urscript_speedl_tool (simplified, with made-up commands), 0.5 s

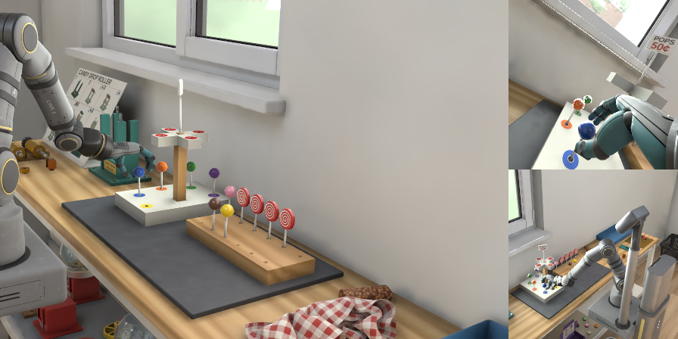R -271 436 1525, 28 86 42, 86 -42 29, 39, tips 13 13 104, 18 65 105, 4 65 105. Base. Camera 546, 1 26 96, 100 -5 0

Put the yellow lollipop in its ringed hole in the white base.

speedl(in_tool([0.000, -0.003, -0.118, -0.02, -0.01, 0.11]), a=5)
rq_move(125)
set_thumb([0.000, 0.000, 0.000])
set_index([0.000, 0.002, 0.000])
set_middle([0.000, 0.000, 0.000])
set_base([0.000, 0.000, 0.000])
